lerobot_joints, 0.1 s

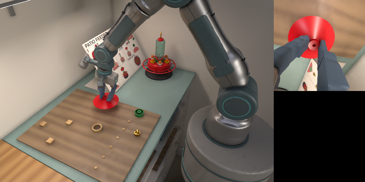R joints -5 30 110 0 30 90, 588 48 73, 19 1 -98, 98 9 19, 26. Torso joints 180. Base. Camera 64 645 694, 39 -69 -61, -88 -48 -1
{"j1.pos": -4.9, "j2.pos": 29.9, "j3.pos": 109.6, "j4.pos": -0.2, "j5.pos": 29.5, "j6.pos": 89.7, "grip.pos": 29, "t1.pos": 179.8, "forward.pos": 0.0, "left.pos": 0.0, "turn_left.pos": 0.0}

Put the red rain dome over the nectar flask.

{"j1.pos": 1.2, "j2.pos": 25.8, "j3.pos": 112.0, "j4.pos": 2.2, "j5.pos": 31.8, "j6.pos": 81.7, "grip.pos": 18, "t1.pos": 179.8, "forward.pos": 0.1, "left.pos": 0.0, "turn_left.pos": 0.0}
